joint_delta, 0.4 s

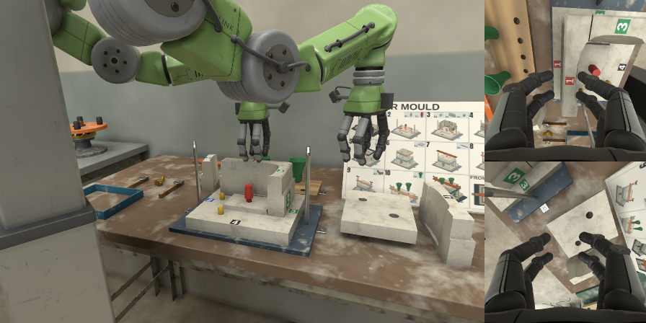R joints 0 -23 72 59 126 139 126, 469 -196 184, 0 0 -100, 100 1 0, 43, tips 18 -30 147, 18 30 146, -18 29 147, -18 -29 147. L joints -28 -49 93 55 42 -121 101, 367 48 159, 0 0 -100, -85 -53 0, 36, tips 18 26 146, 18 -26 147, -18 -26 147, -18 27 147. Torso joints 823. Base. Camera -123 -538 371, 58 76 -29, 79 -61 -4

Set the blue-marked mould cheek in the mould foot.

R337501503491511488375499t500500500i500500500m500500500r500500500 L651554486457502501463501i500500500m500500499r500500499 B500500500
